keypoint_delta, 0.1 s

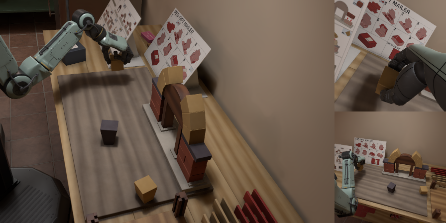R -132 785 1261, 3 99 16, 97 -7 24, 49, tips 19 21 149, 31 89 150, 9 89 150, -13 49 72. Base. Camera 926, 8 64 76, 99 -12 0

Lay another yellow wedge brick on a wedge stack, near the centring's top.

R513459475529501499500498493t502528494i499486497m499486496r500501498 B500500500
